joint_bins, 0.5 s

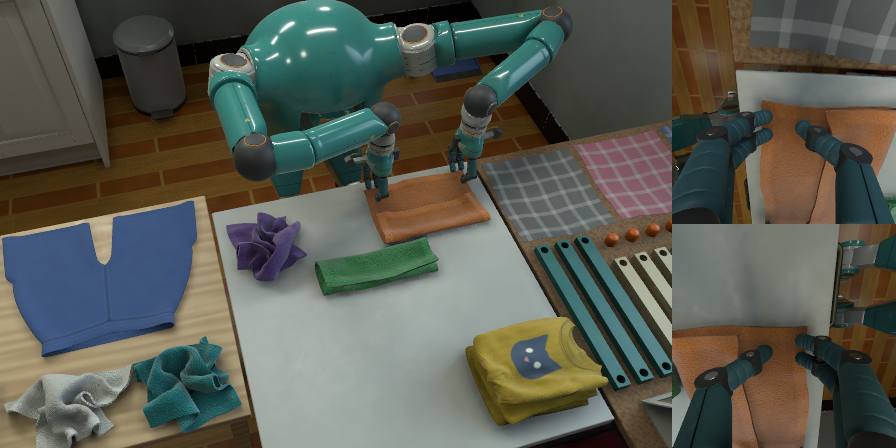R joints 131 35 -79 114 100 -85 -72, 357 54 813, 0 0 -100, -100 1 0, 24, tips 0 -21 145, 12 20 146, -12 20 147. L joints 122 104 -84 141 -78 81 63, 358 279 813, 0 -1 -100, 100 -1 0, 24, tips 0 21 145, 12 -20 146, -12 -20 147. Torso joints 304. Base. Camera 1299 -354 1993, -58 19 -79, 28 96 2

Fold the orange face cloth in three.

124 127 125 130 123 131 130 50 128 128 128 128 128 128 128 128 128 122 128 126 131 121 123 130 50 128 128 128 128 128 128 128 128 128 128 128 128 128
